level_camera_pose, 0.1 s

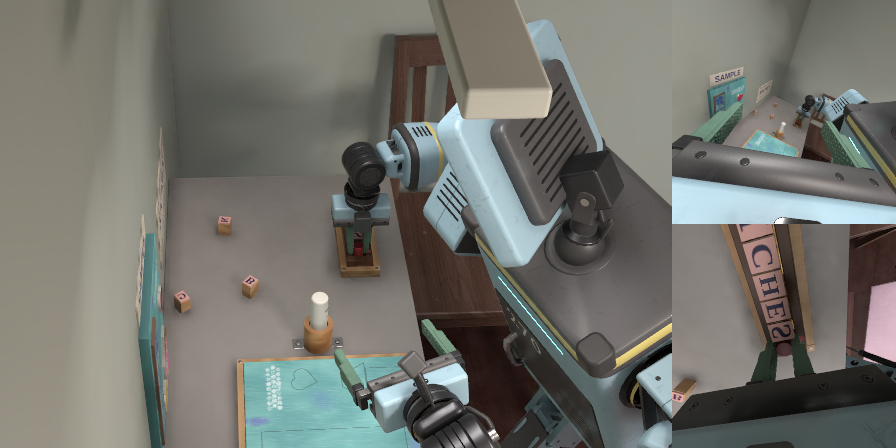R 109 1498 1580, 0 100 -1, 100 0 10, 20. L 107 1022 897, -36 18 92, 92 -8 38, 110. Base. Camera 1550, 3 67 74, 100 -4 0
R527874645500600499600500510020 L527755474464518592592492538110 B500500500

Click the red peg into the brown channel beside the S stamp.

R527874645500600499600500510000
